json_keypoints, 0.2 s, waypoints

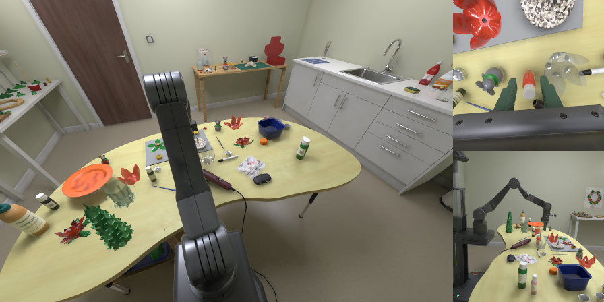R 685 45 162, -1 0 -100, 8 -100 0, 37. Base. Camera -85 -17 738, 73 -15 -66, -20 -98 0
{"arm": {"points": [686.0, 45.8, 282.5, 682.7, 73.8, 162.4, 687.0, 17.0, 162.6]}, "base": [0.0, 0.0, 0.000]}

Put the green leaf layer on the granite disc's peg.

{"arm": {"points": [725.9, 80.5, 272.6, 723.3, 108.1, 152.4, 728.1, 51.4, 152.7]}, "base": [-0.1, -0.2, 0.000]}
